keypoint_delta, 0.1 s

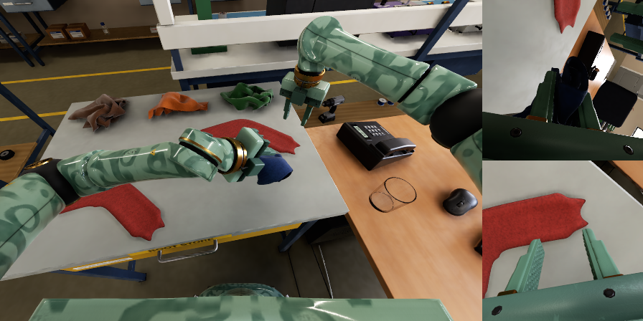R 164 377 430, 0 100 0, 85 0 -52, 46. L 64 363 274, 64 62 46, 50 -79 35, 17. Base. Head 0 54. Camera 1298, 0 81 58, 100 0 0

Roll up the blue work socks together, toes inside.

L526504501497503499503495503 B500500500
